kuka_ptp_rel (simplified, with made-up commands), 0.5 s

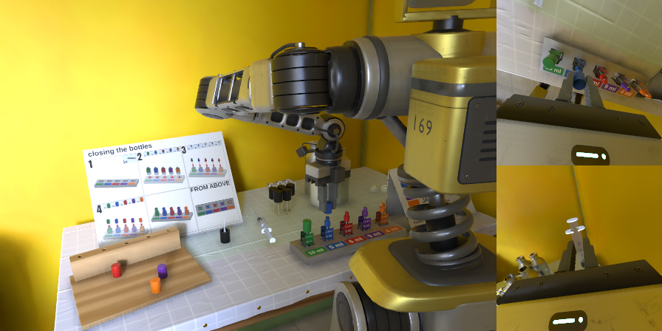R joints 10 55 -31 117 -35 -40 87, 539 -291 1045, 100 0 -2, 0 -100 0, 15. L joints 80 29 -108 111 -107 72 -69, 351 78 872, 0 0 -100, 41 -91 0, 21. Torso joints 474. Base. Camera -532 367 1293, 94 -9 -31, -11 -99 -4

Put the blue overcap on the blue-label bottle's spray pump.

R: GRIP(0.0)
L: PTP_REL {A1 -1.57, A2 -0.57, A3 -0.83, A4 -1.41, A5 -1.59, A6 -1.17, A7 -0.07}
L: GRIP(13.2)
